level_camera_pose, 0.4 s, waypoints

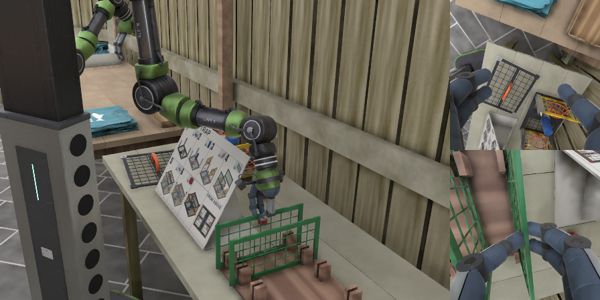R 93 658 1143, -9 98 19, -43 -21 88, 0, tips 0 -8 144, 12 8 147, -12 9 146. L -385 398 2001, 0 100 0, 76 0 65, 79, tips 0 49 146, 12 -48 147, -12 -48 147. Base. Camera 1582, 0 38 92, 100 0 0
R523664536491598519457479588000t500500500i500500500m500500500 L404600750500600500576500565079t500500500i500500500m500500500 B500500500

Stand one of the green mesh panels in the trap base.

R523652536491598519457479588000t500529480i500474486m500475486 L404600750500600500576500565080
